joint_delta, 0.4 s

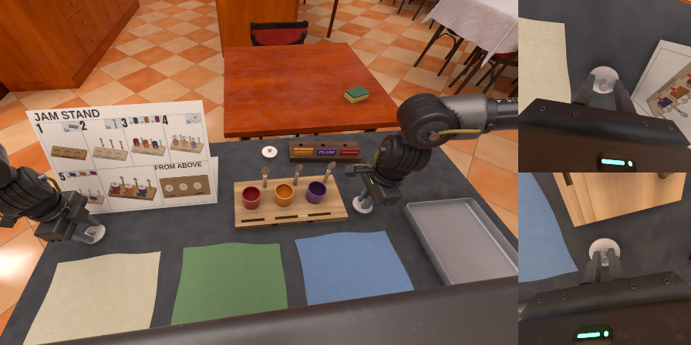R joints 99 54 -117 128 -71 -8 72, 393 -348 41, 0 0 -100, 100 -3 0, 14. L joints 102 64 -125 118 -64 -5 -130, 405 420 24, 0 -4 -100, 100 -3 0, 35. Torso joints 657. Base. Head -7 53. Camera 125 -9 585, 60 -7 -80, -12 -99 0

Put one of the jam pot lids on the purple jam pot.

R587487501538474573551497 L499500500499501500499500 B500500500
